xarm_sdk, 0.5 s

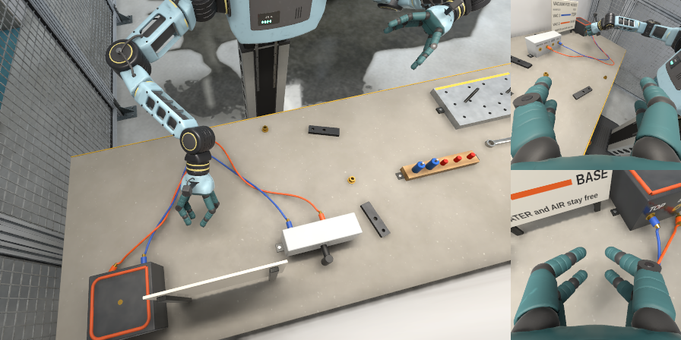R 631 -382 106, 68 -26 -69, -36 -93 0, 24, tips 19 -20 131, 19 20 131, -19 21 131, -19 -20 131. L 338 302 284, 24 -91 -35, -87 -36 34, 112, tips 19 66 131, 19 -66 131, -19 -66 131, -19 66 131. Base. Camera 885 -257 828, -44 8 -89, 24 97 -3
right.set_servo_cartesian([631.1, -382.2, 105.5, -179.8, -46.4, -21.4])
right.set_gripper_position(179)
right.move_thumb(18.6, -20.0, 130.7)
right.move_index(18.6, 19.8, 131.2)
right.move_middle(-18.6, 20.8, 131.1)
right.move_ring(-18.6, -20.3, 130.5)
left.set_servo_cartesian([338.1, 301.7, 283.7, 135.9, -61.2, -27.3])
left.set_gripper_position(850)
left.move_thumb(18.6, 66.1, 131.0)
left.move_index(18.6, -66.1, 131.0)
left.move_middle(-18.6, -66.1, 131.0)
left.move_ring(-18.6, 66.2, 131.0)
base.move(0.0, 0.0, 0.0)

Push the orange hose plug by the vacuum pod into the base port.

right.set_servo_cartesian([628.7, -414.8, 103.2, -179.9, -46.0, -22.7])
right.set_gripper_position(180)
right.move_index(18.6, 19.9, 131.0)
right.move_middle(-18.6, 21.3, 131.3)
right.move_ring(-18.6, -21.2, 131.1)
left.set_servo_cartesian([338.1, 301.8, 283.7, 136.0, -61.1, -27.4])
base.move(-0.1, 0.0, 0.0)
